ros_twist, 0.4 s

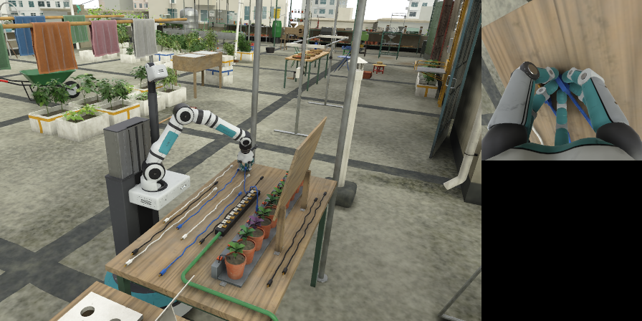R 414 479 21, -11 35 -93, 29 -89 -36, 26, tips 0 -22 146, 13 -4 146, 12 17 146, -12 17 146, -14 -4 147. Base. Camera 1239 -1428 983, -38 83 -40, 91 42 3

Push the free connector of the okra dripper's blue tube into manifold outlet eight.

twist: {linear: {x: 0.000, y: 0.001, z: 0.000}, angular: {x: 0.00, y: 0.00, z: 0.00}}
gripper: {position: 0.000}
thumb: {thumb_x: 0.000, thumb_y: 0.061, thumb_z: -0.042}
index: {index_x: -0.079, index_y: 0.026, index_z: -0.076}
middle: {middle_x: -0.051, middle_y: -0.070, middle_z: -0.068}
ring: {ring_x: 0.050, ring_y: -0.070, ring_z: -0.066}
little: {little_x: 0.079, little_y: 0.024, little_z: -0.074}
cmd_vel: {linear: {x: 0.000, y: 0.000}, angular: {z: 0.000}}
